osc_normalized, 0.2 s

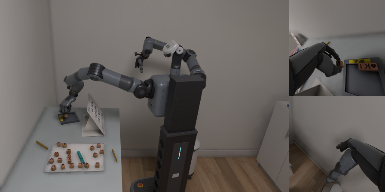R 498 85 331, 0 0 -100, 100 0 0, 96, tips 17 -13 122, 29 106 123, 6 107 125, -18 107 121. L 311 669 80, -1 0 -100, 64 -77 -1, 7, tips 16 -30 123, 25 -62 124, 6 -45 64, -14 -42 56. Base. Camera -1256 693 959, 85 -32 -42, -32 -94 8

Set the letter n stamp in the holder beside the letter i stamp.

[0.000, 0.000, 0.000, 0.000, 0.000, 0.000, -1.00, 0.000, 0.000, 0.000, 0.000, 0.000, 0.000, 0.000, 0.000, 0.000, 0.000, 0.000, 0.000, 0.158, 0.042, -0.055, 0.000, -0.004, -0.264, 1.00, 0.000, 0.000, 0.000, 0.000, 0.000, 0.000, 0.000, 0.000, 0.000, 0.000, 0.000, 0.000, 0.000, 0.000, 0.000]
